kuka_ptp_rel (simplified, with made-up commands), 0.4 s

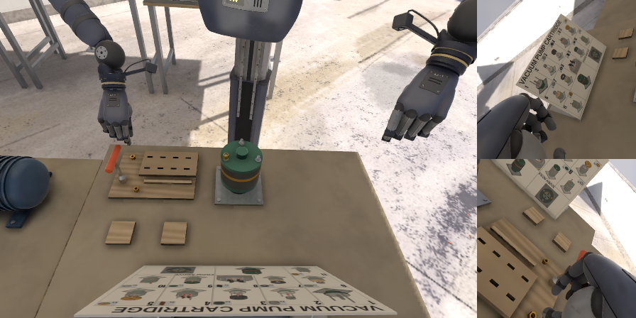R joints 79 74 -124 127 13 -36 73, 399 -260 946, 3 1 -100, 93 37 3, 9, tips 15 30 124, 15 64 125, 6 44 74, -10 41 66, -21 39 60. L joints 39 102 -44 125 93 -43 3, 417 370 1150, 1 -1 -100, -91 42 -1, 15, tips 17 -26 106, 17 -68 108, 7 -44 74, -10 -40 66, -21 -39 59. Torso joints 839. Base. Camera 865 143 1490, -65 -11 -75, -23 97 6

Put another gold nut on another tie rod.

R: PTP_REL {A1 -8.62, A2 -2.52, A3 2.48, A4 -6.59, A5 -9.81, A6 4.62, A7 5.90}
R: GRIP(9.7)
L: PTP_REL {A1 0.08, A2 0.47, A3 -0.17, A4 0.47, A5 0.00, A6 0.34, A7 0.18}
L: GRIP(15.2)
